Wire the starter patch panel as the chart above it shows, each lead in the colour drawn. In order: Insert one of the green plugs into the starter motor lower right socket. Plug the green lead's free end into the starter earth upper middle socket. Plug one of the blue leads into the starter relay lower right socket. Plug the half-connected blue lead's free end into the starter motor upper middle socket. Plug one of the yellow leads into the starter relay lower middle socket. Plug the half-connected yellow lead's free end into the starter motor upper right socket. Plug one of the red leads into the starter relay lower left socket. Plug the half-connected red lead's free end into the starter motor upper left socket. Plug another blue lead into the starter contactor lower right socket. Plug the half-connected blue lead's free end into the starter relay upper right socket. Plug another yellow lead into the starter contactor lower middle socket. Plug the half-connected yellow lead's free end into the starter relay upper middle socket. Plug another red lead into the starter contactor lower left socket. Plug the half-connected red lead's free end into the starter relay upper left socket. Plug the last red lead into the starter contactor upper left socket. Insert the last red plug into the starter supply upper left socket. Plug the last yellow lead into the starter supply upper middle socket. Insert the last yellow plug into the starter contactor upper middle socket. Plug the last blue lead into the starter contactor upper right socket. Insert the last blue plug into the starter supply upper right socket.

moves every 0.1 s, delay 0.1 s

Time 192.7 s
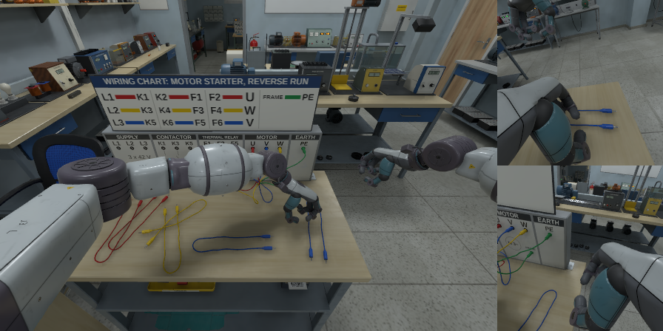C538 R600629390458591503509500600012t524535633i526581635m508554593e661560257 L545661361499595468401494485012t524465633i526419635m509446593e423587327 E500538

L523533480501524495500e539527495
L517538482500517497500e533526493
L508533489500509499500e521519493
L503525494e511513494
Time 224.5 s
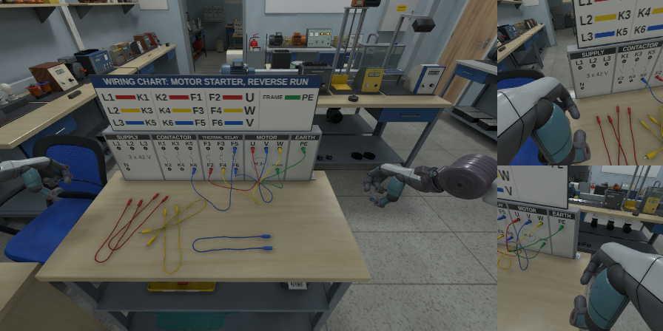C538 R595629368458591503509500600012t524535633i526581635m508554593e666556240 L336629372541591504512499401012t524465633i526419635m509446593e324557232 E500538

L469500487
L483501493500501500500
L493500497
L499500500500500500500
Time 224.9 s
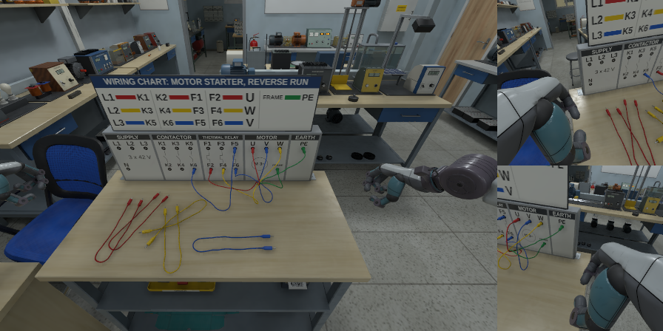C538 R595629368458591503509500600012t524535633i526581635m508554593e666556240 L324629367542591504509500400012t524465633i526419635m509446593e324556231 E500538

hold
hold
B500501500
B499504500
B499509500
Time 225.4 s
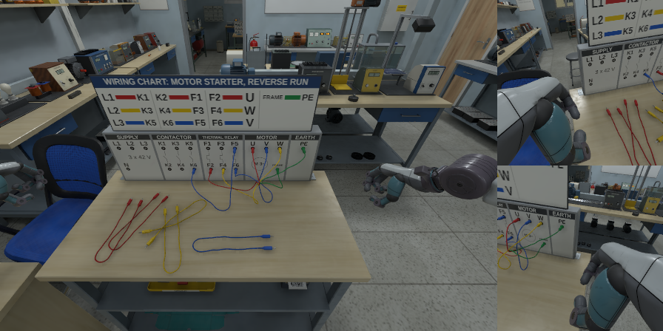C538 R595629368458591503509500600012t524535633i526581635m508554593e666556240 L324629367542591504509500400012t524465633i526419635m509446593e324556231 E500538

B498514500
B498518500
B498521500
B497524500
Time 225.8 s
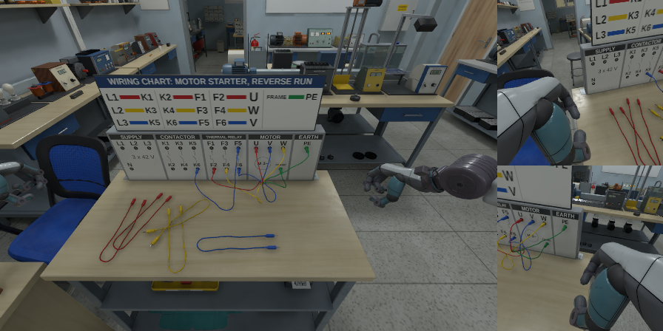C538 R594629368458591503509501600012t524535633i526581635m508554593e666556239 L324628367542591504509500400012t524465633i526419635m509446593e324556231 E500538

B497528500
B496531500
B496533500
B496535500
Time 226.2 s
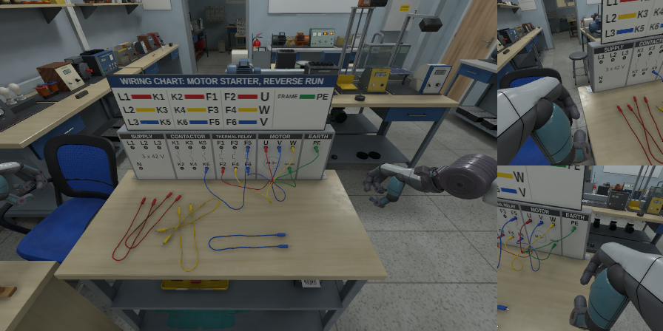C538 R594629368458591503509501600012t524535633i526581635m508554593e665556239 L324628367542591504509500400012t524465633i526419635m509446593e324556231 E500538

B496537500
B496538500
B495539500
B495539500
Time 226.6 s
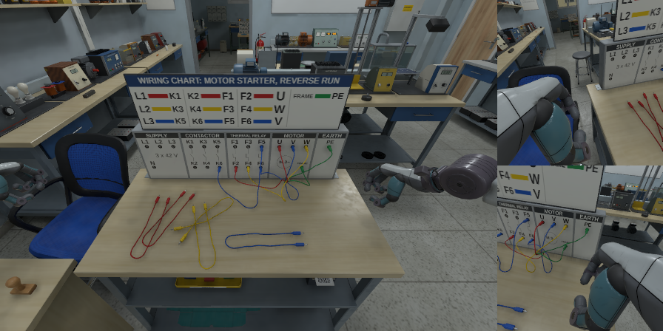C538 R595629368458591503509501600012t524535633i526581635m508554593e664556239 L324629367542591504509500400012t524465633i526419635m509446593e322556230 E500538

B495539500
L500500499 B496539500
B496538500
B496536500
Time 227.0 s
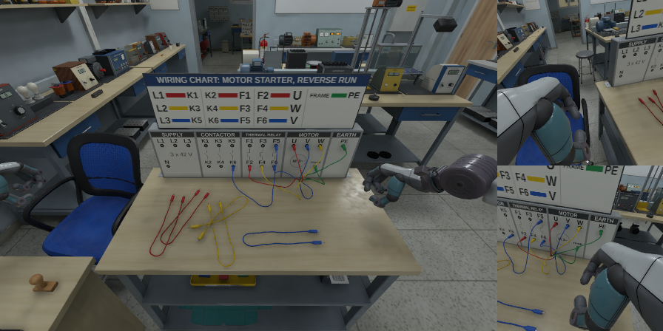C538 R595629368458591503509500600012t524535633i526581635m508554593e666556240 L324629367542591504509500400012t524465633i526419635m509446593e324556231 E500538

B496534500
B496531500
B497529500
B497526500
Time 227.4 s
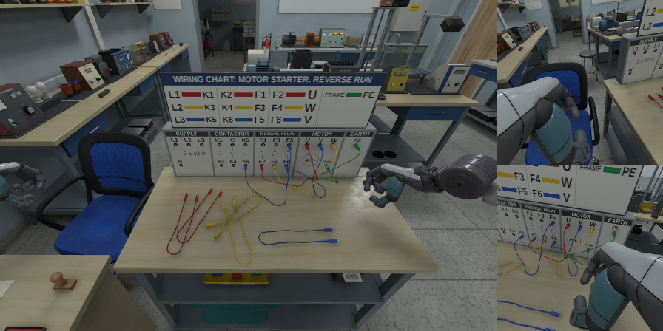C538 R595629368458591503509500600012t524535633i526581635m508554593e666556240 L324629367542591504509500400012t524465633i526419635m509446593e324556230 E500538

B498522500
B498518500
B498514500
B498511500
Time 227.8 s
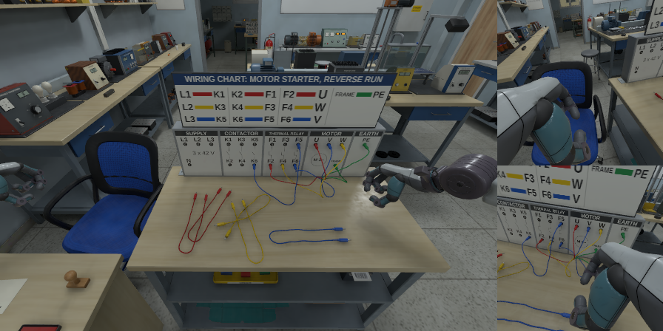C538 R595629368458591503509500600012t524535633i526581635m508554593e666556239 L325629367542591504509500400012t524465633i526419635m509446593e324556230 E500538

B499506500
hold
hold
hold
